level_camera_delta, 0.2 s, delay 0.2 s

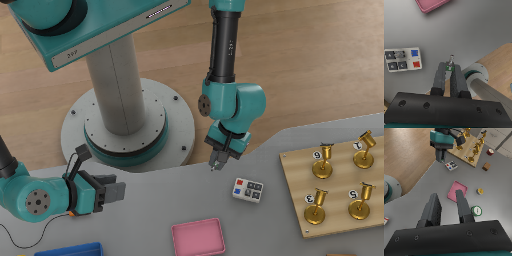R -204 1161 605, 78 50 38, 59 -41 -69, 30. L 22 1319 757, -32 90 -30, -87 -14 48, 13. Camera 1398, -3 84 54, 100 3 0

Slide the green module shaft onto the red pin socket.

R553511533501497503500 L510486495482526510487
